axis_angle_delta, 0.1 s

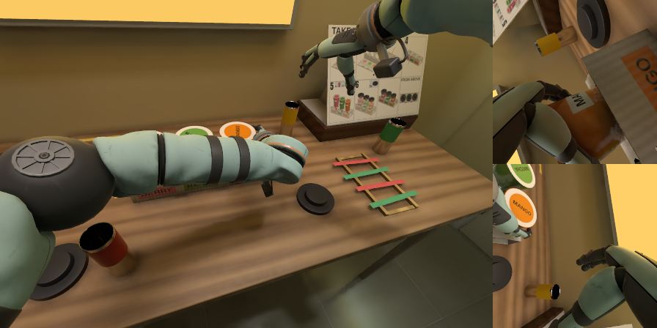R 556 -320 272, 30 -32 -90, 82 57 6, 81, tips 13 -14 101, 17 92 102, 3 93 104. L 603 -152 107, 68 58 -44, -65 76 1, 81, tips 13 16 101, 18 -93 101, 4 -93 104. Base. Head -17 31. Camera 202 -29 430, 68 -25 -69, -29 -96 7

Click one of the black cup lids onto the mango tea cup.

right position: 0.0 0.0 0.0; thumb: 0.0 0.0 0.0; index: 0.0 0.0 -0.1; middle: 0.0 -0.1 0.1
left position: 0.0 0.0 0.0; thumb: 0.0 -0.1 0.1; index: 0.0 0.0 0.1; middle: 0.0 -0.1 0.0
base: 0.0 0.0 0.0
